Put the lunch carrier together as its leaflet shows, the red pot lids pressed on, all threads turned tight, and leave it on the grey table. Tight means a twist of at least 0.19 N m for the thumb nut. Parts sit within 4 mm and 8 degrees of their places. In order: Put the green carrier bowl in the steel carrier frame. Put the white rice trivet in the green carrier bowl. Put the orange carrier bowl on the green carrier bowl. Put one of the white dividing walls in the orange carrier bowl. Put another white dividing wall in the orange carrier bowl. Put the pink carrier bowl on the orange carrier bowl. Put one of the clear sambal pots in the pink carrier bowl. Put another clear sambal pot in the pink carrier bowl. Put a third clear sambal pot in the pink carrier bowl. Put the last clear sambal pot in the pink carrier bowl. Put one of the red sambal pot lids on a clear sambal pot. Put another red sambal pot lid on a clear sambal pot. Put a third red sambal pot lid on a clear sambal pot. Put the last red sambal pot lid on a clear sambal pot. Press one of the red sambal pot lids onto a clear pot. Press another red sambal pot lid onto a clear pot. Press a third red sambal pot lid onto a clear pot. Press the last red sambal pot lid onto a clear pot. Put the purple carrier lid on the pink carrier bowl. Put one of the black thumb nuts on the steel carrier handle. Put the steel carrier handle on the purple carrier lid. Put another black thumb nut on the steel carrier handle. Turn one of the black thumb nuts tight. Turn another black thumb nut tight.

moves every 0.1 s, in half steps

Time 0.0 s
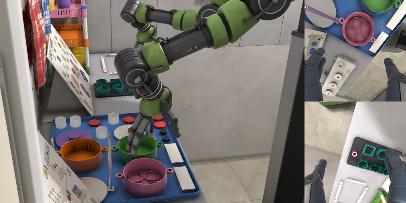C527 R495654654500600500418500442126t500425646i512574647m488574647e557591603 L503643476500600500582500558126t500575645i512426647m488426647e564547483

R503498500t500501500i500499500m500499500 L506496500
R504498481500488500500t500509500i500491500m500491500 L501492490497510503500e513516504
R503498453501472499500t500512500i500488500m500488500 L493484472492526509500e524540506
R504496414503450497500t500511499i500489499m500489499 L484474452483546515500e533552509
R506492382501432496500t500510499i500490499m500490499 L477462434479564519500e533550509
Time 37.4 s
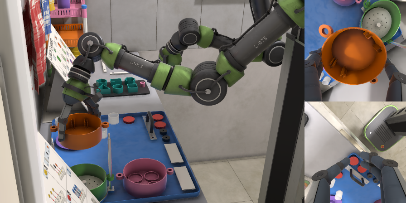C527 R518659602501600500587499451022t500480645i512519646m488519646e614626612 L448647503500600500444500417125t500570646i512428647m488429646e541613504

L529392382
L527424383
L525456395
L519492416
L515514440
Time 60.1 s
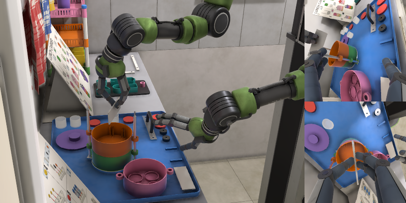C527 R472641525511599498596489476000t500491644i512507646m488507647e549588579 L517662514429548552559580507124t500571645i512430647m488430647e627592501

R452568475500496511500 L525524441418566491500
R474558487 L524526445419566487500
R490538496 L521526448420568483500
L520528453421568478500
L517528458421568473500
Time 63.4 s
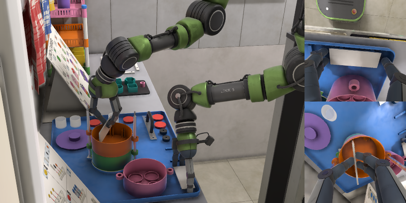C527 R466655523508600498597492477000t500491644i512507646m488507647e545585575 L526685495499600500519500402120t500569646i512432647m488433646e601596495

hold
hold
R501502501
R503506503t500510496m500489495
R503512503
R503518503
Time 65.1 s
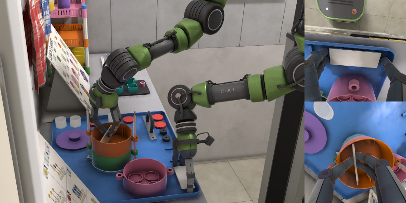C527 R467664523508600498597492477000t500491645i512507646m488507646e543584574 L526685495499600500519500402116t500567646i512434647m488434646e601596495

Rt500498500i500502500m500502500 Lt500496500i500504500m500506500
Rt500498500i500503500m500503500 Lt500498500m500505500
Rt500497500i500504500m500504500 Lt500497501i500502501m500502501
Rt500497500i500504500m500504500 Lt500493502i500505501m500505502
Ri500504500m500504500 Lt500490502i500507501m500507502
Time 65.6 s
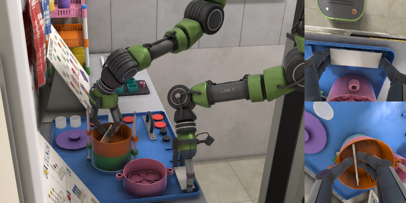C527 R467664523508600498597492477008t500487645i512511647m488511647e543584574 L526685495499600500519500402107t500563646i512439647m488439647e601596495

hold
R501492501t500499500 L501492501i500507501
R501480501 L501478501501498501500
R506460503 L501462501509492505500
R513440507500502497500 L500450503517484511500
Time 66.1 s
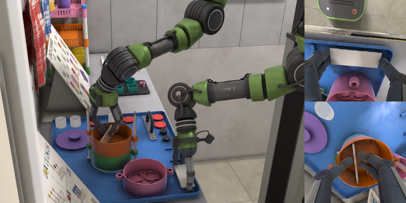C527 R467663523508600498597492477012t500485645i512514647m488514647e544585575 L526684495499600500519501402106t500562646i512439647m488439647e602596494

R527424515498504496500 L499442507530472520500
R549414524497506492500 L498440514545460528500
R573416539497506489500 L494444521556450534500
R596424549495508485500 L491450530565442536500
R614436557495508482500 L487456537570436536500
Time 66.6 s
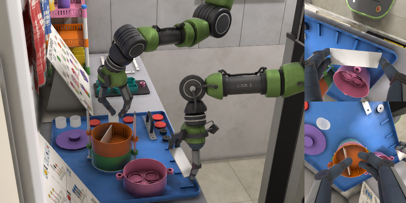C527 R476646528513599496595487473012t500485645i512514647m488514647e552590582 L525672498478594527541534416106t500562646i512439647m488439647e614595494

R621448561495510482500 L486462541573432533500
R615460559495508482500 L482464546577430529500
R604470553497508483500 L480468550579430524500
R579478541 L478468553580432520500
R548488525500504492500 L478470556580432514500
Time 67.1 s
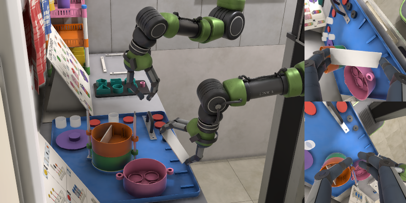C527 R497638538523597491592476469012t500485645i512514647m488514647e566595593 L520665508443565550559575469106t500562646i512439647m488439647e624593499

R523494511 L476472557582434509500
L476474560585436503500
L475474562586438499500
L475474564589440493500
L475474567589444487500
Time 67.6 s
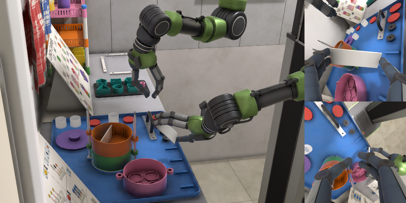C527 R500638540525597491591474468012t500485645i512514647m488514647e567595594 L514659520419535547555574540106t500562646i512439647m488439647e628591500

L474474569591448482500
L474474572591452476500
L473474570590456472500
L474476566581464469500
L478480559571470471500
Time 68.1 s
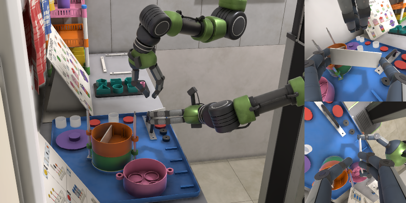C527 R500638540525597491591474468012t500485645i512514647m488514647e567595594 L508653532409524534540526588106t500562646i512439647m488439647e626592493

L486486544552480477500
L492492529532488486500
hold
hold
hold
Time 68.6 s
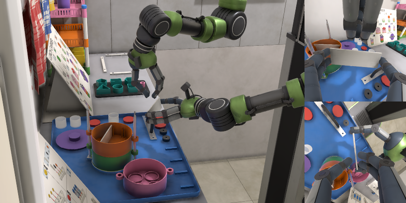C527 R500638540525597491591474468012t500485645i512514647m488514647e567595594 L506652538409526531532500595106t500562646i512439647m488439647e624593491

L501498501
hold
R501502501t500495501i500505500m500505500
R504506501500500503500
R507512501500500506500
R511518500500498508500t500498500
